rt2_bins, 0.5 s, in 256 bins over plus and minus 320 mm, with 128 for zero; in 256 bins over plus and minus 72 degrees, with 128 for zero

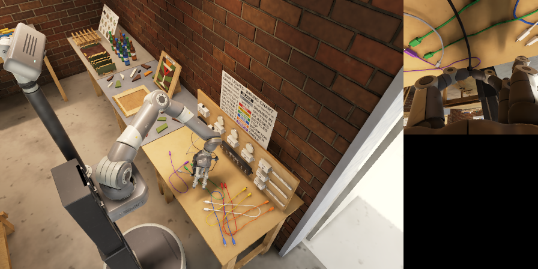R 486 47 936, -46 2 -89, -30 -94 14, 5, tips 0 -17 159, 30 103 173, 0 11 161, -30 93 177. Base. Camera 19 -713 2280, 38 56 -74, 83 -56 0

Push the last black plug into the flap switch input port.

0 144 155 140 125 129 74 255 128 129 128 128 128 128 128 126 127 128 128 128 128 128 128
